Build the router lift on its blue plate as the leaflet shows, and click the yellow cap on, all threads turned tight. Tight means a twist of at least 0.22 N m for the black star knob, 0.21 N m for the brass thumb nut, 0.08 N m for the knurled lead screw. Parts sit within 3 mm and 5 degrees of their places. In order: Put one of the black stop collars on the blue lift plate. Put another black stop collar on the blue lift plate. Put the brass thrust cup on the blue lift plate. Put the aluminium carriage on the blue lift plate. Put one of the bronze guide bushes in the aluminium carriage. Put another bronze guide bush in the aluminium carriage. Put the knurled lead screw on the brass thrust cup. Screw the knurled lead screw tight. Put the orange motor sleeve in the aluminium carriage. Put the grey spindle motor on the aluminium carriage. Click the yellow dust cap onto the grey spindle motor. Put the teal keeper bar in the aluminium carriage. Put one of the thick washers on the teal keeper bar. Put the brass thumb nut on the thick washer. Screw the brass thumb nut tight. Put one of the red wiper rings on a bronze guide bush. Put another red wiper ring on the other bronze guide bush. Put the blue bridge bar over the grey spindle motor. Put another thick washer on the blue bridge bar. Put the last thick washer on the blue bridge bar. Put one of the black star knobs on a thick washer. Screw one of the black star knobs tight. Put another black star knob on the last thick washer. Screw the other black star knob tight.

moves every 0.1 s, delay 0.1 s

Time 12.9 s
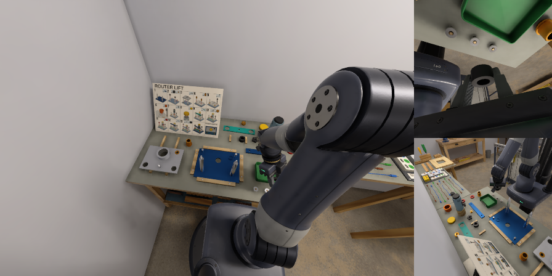C552 R571643310532585458580499560037e546526284 E509552

R449466523499499501500
R448468524
R447471526
R449476525
R459491519
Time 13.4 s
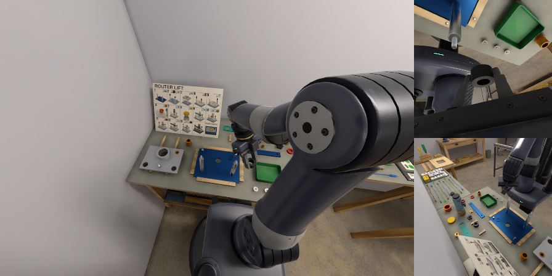C552 R542626323533585458580499561037e538526282 E509552

R471505513500500500500
R486507507
hold
R501501500
hold
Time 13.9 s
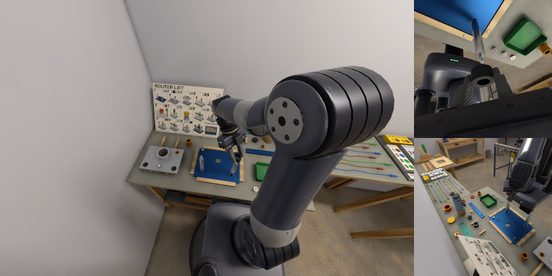C552 R534627327533585458579499561037e534527287 E509552

hold
hold
hold
R502499500
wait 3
R502502500500500501500
R503507500
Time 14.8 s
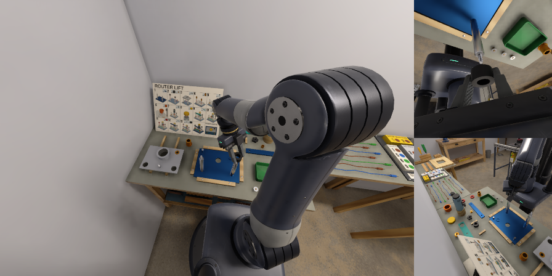C552 R535627327533585458580499561037e535527287 E509552

R502517499
R501526499
R501525499
R501523500
R501529500
